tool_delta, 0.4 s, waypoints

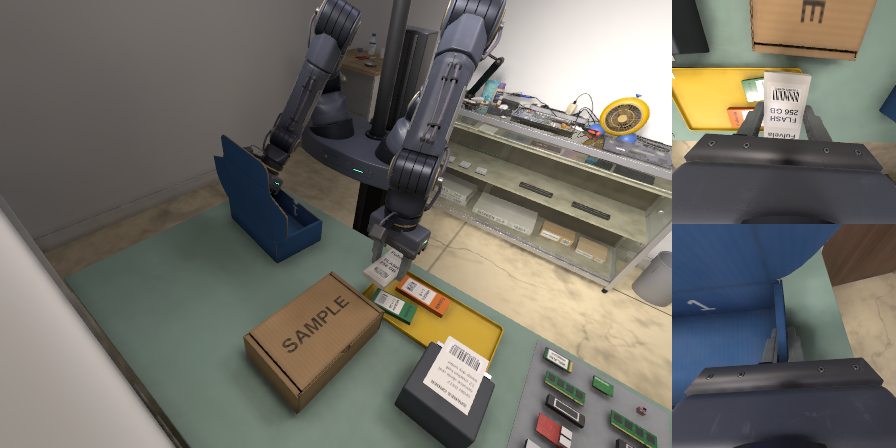R -207 560 740, -44 80 -41, -68 0 74, 9. L 158 472 451, 2 100 -1, -72 2 69, 55. Base. Camera 1405, 6 63 77, 100 -10 0

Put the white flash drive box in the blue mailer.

R499500506500503500497 L520600501499500502498 B500500500
